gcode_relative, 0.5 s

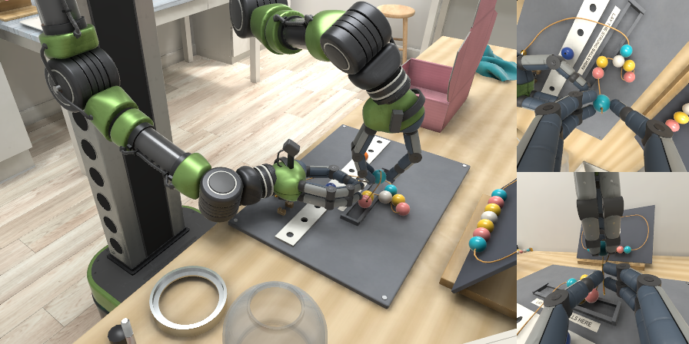R 608 -48 66, 91 41 0, 41 -91 0, 0, tips 0 -7 146, 12 8 147, -12 7 147. L 646 -33 107, 0 0 -100, 88 47 0, 17, tips 0 17 145, 12 -16 146, -12 -16 147. Base. Camera 824 -615 523, -49 65 -59, 80 60 0

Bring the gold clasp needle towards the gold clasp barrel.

T2 G91 G1 X0.0 Y0.0 Z0.0 A0.0 B0.0 C0.0 S28.5
T2 M100 (thumb) 0.0 11.2 1.3
T2 M100 (index) 0.0 -9.0 0.9
T2 M100 (middle) 0.0 -10.6 0.8
